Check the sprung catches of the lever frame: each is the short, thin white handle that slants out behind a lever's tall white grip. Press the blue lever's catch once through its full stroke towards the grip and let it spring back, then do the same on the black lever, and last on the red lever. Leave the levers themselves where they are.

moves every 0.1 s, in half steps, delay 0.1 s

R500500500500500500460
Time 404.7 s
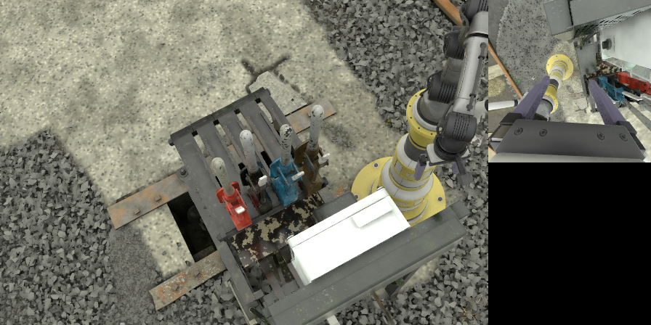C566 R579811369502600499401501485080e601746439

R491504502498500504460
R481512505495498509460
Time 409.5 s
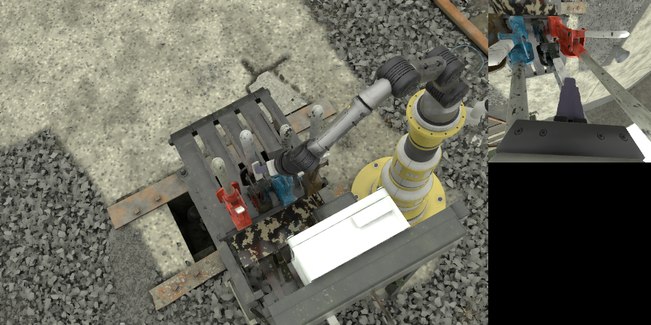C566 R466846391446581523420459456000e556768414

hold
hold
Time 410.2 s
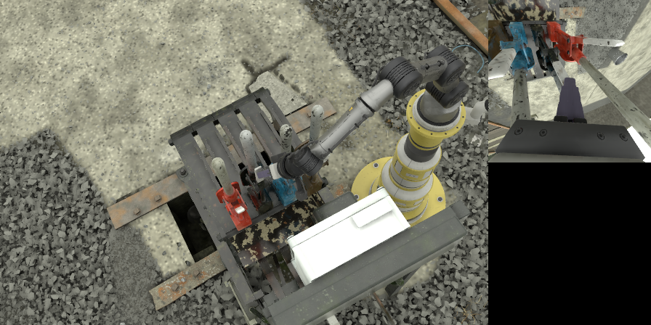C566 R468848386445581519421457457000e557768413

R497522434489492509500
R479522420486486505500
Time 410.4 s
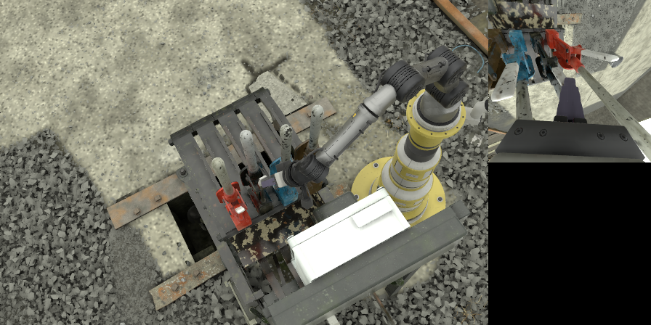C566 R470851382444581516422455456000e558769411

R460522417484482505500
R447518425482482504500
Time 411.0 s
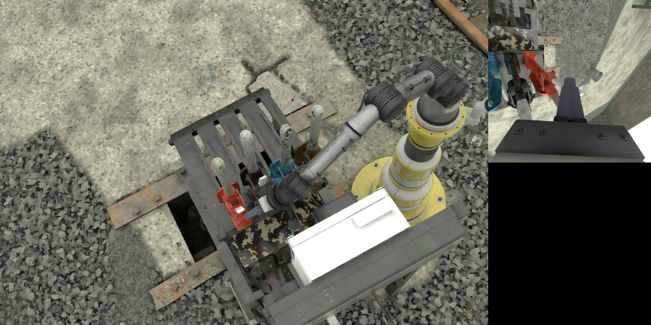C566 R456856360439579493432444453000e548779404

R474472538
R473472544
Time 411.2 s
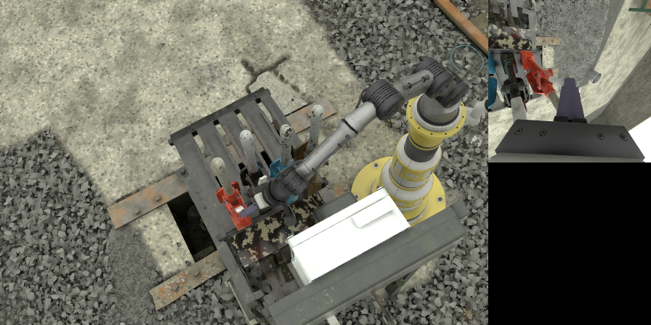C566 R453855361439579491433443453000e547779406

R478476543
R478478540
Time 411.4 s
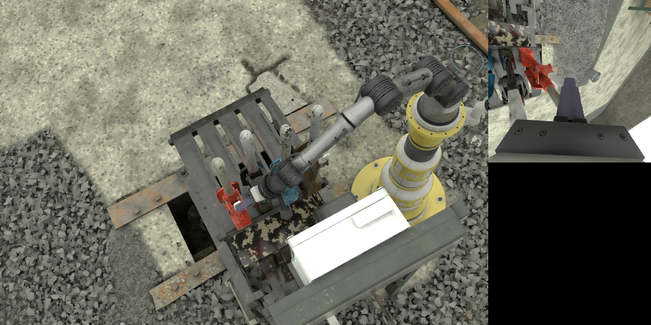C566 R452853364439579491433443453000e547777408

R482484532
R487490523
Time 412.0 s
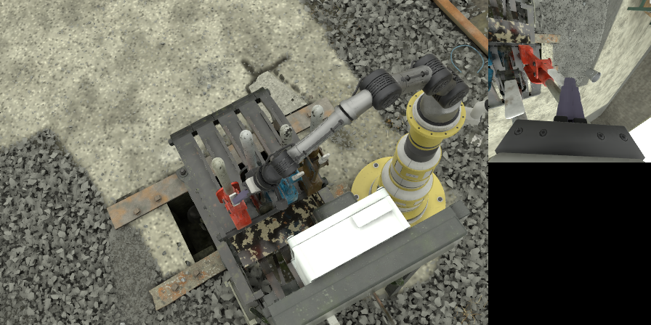C566 R449850369440579490433443453000e546776411

R517524466
R521526461501502502500
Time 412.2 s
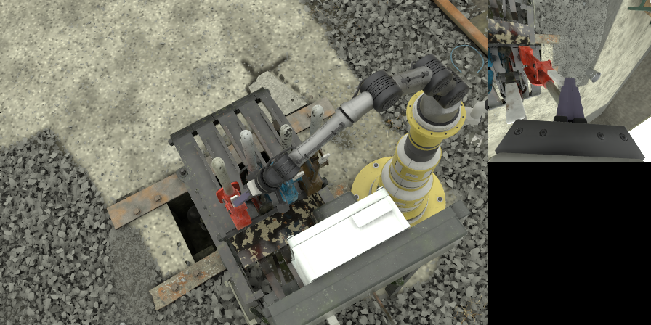C566 R450851367440579490433443453000e547777409

R531510461497500500500
R537482469493498501540
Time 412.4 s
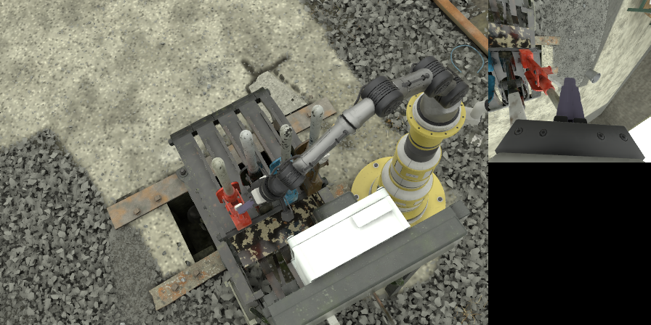C566 R453854361439579490433443453000e547779406

R541442488489496499540
R542422508489496496540
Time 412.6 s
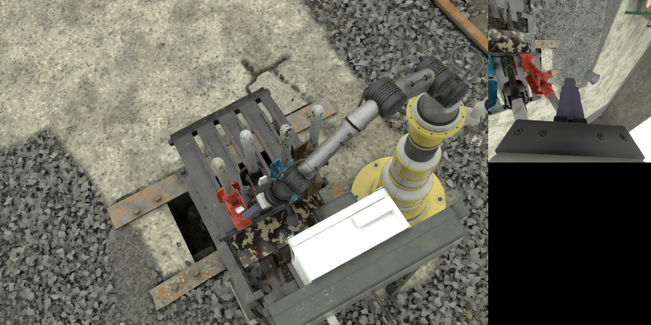C566 R456854359439579489433442454000e550777406

R537408522489496496540
R534410527490498497540
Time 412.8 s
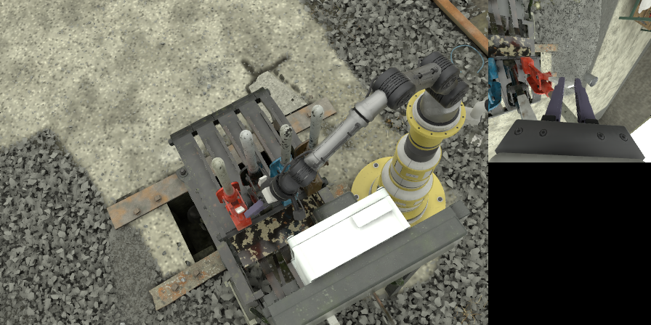C566 R461844359440578483433440456026e554771410

R529412528492498496539
R525418526495498496500
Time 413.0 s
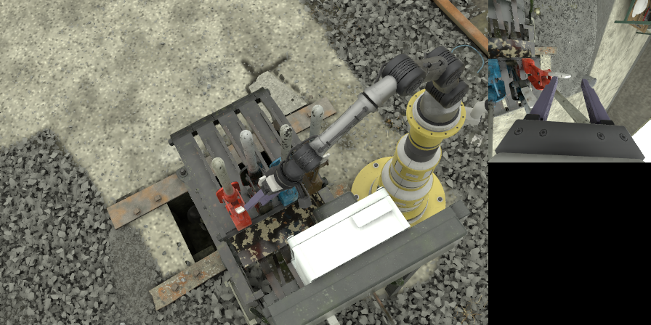C566 R465834362441578479433439457055e559765415

R520438520496498498500
R514460515
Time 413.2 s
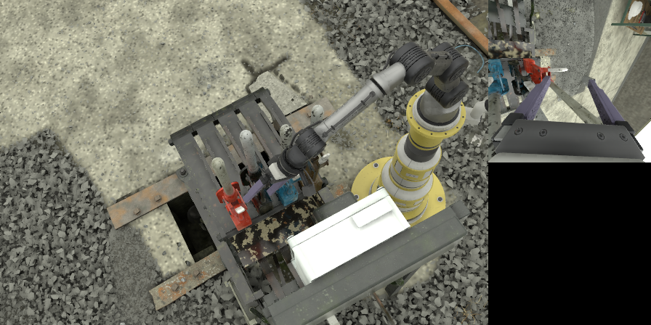C566 R468824364442578477433439458080e564760419

R506480508
hold
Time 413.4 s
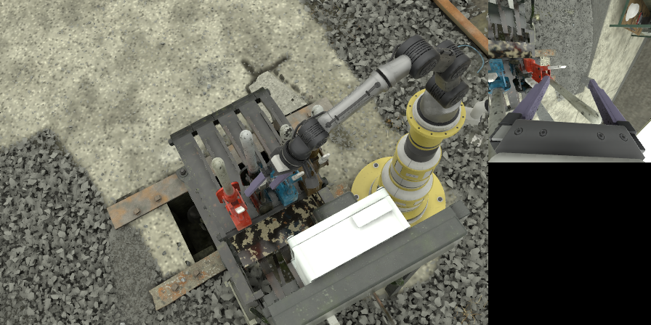C566 R469820366443578476433438459080e566758421

R500500500
hold
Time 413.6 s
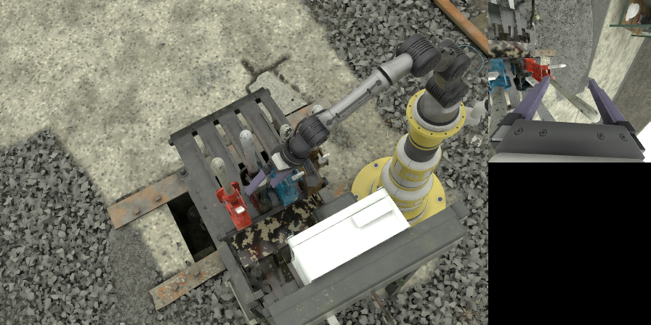C566 R470819367443579476433439459080e566758421

hold
hold
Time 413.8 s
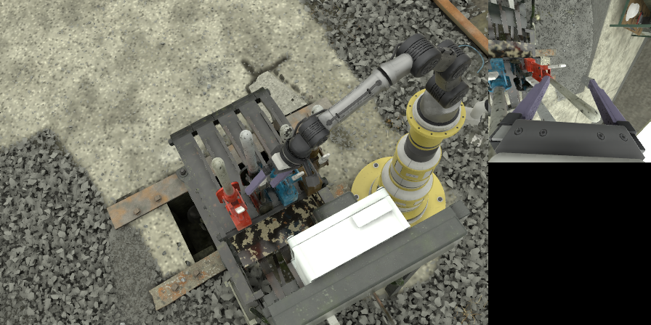C566 R470819367443579476433439459080e566758421

hold
hold
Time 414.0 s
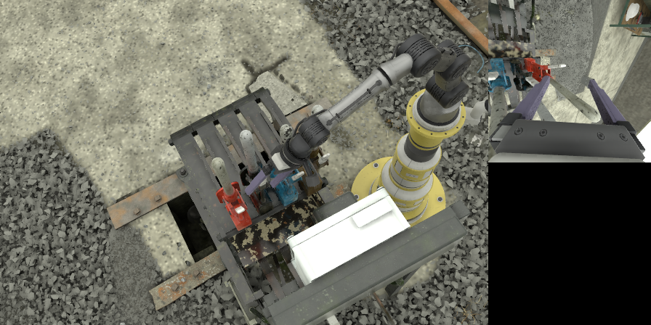C566 R470819367443579476433439459080e566758421

hold
hold
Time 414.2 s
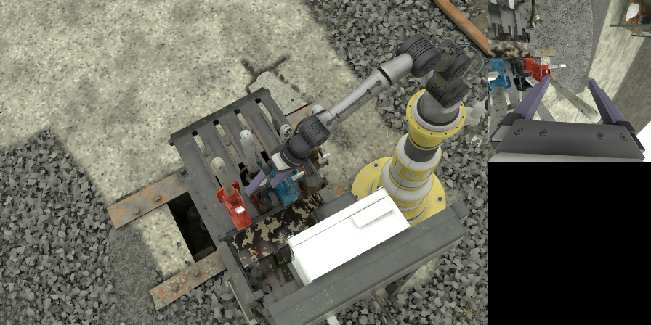C566 R470819366443579476433439459080e566758421

done
